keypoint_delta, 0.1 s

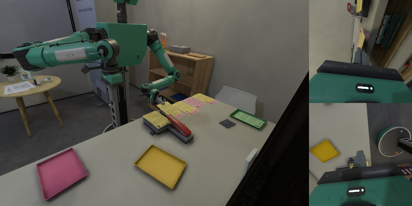R -172 291 549, 0 100 0, -64 0 77, 0. L 75 479 851, 62 17 -76, -11 99 14, 2. Base. Camera 1361, 2 49 87, 100 -4 0

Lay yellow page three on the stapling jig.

R500500500503500496497500503 L493458501501495500500504501 B500500500
